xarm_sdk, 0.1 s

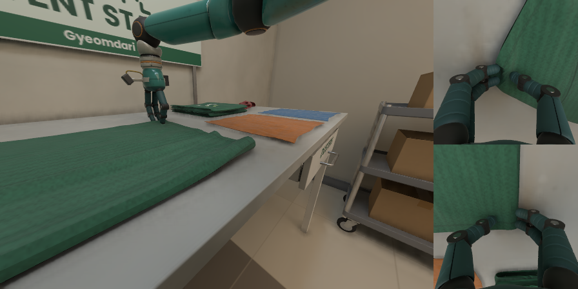R 670 -165 817, 0 0 -100, 99 16 0, 31, tips 0 -24 144, 12 24 146, -12 24 146. L 691 341 816, 0 0 -100, -99 -16 0, 15, tips 0 15 141, 12 -18 144, -12 -18 144. Base. Head -34 20. Camera 166 -52 900, 78 -53 -34, -56 -83 0
right.set_servo_cartesian([670.5, -164.8, 816.8, -179.8, 0.3, 99.2])
right.set_gripper_position(212)
right.move_thumb(0.0, -24.4, 144.1)
right.move_index(11.5, 24.4, 145.7)
right.move_middle(-11.5, 23.9, 145.8)
left.set_servo_cartesian([691.2, 341.3, 816.5, -179.8, 0.0, -80.7])
left.set_gripper_position(104)
left.move_thumb(0.0, 14.8, 141.3)
left.move_index(11.5, -17.9, 143.9)
left.move_middle(-11.5, -17.5, 143.6)
base.move(0.0, 0.0, 0.0)
head.move(-34.3, 20.0)

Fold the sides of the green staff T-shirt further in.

right.set_servo_cartesian([668.6, -165.9, 815.8, -179.9, 0.2, 99.3])
right.set_gripper_position(202)
right.move_thumb(0.0, -23.6, 144.9)
right.move_index(11.5, 24.4, 146.7)
right.move_middle(-11.5, 22.5, 146.4)
left.set_servo_cartesian([688.4, 340.8, 816.5, -179.9, -0.1, -80.7])
left.set_gripper_position(0)
left.move_thumb(0.0, 1.8, 137.3)
left.move_index(11.5, -6.0, 140.6)
left.move_middle(-11.5, -5.3, 140.3)
head.move(-34.2, 20.1)
